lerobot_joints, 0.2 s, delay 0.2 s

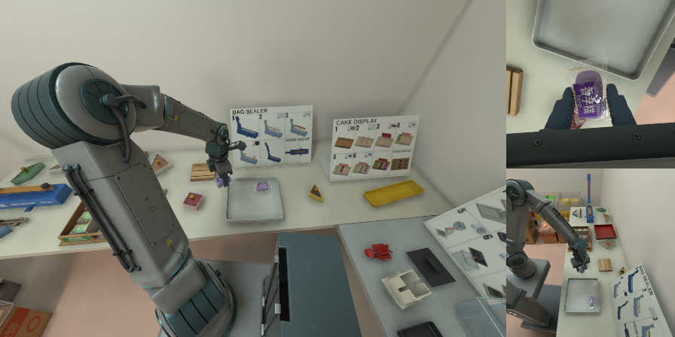R joints 42 24 -54 121 26 47 37, 81 -407 159, -1 0 -100, -53 85 0, 37. Torso joints 530. Base. Head -86 46. Camera -71 69 722, 5 -69 -72, -100 -7 0
{"j1.pos": 41.8, "j2.pos": 24.3, "j3.pos": -53.6, "j4.pos": 121.3, "j5.pos": 26.2, "j6.pos": 46.6, "j7.pos": 36.9, "grip.pos": 34, "t1.pos": 529.5, "forward.pos": 0.0, "left.pos": 0.0, "turn_left.pos": 0.0, "pan.pos": -85.8, "tilt.pos": 45.8}

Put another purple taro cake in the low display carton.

{"j1.pos": 37.4, "j2.pos": 20.6, "j3.pos": -45.4, "j4.pos": 122.3, "j5.pos": 20.4, "j6.pos": 44.9, "j7.pos": 20.9, "grip.pos": 33, "t1.pos": 529.6, "forward.pos": 0.1, "left.pos": 0.0, "turn_left.pos": 0.0, "pan.pos": -85.8, "tilt.pos": 45.8}
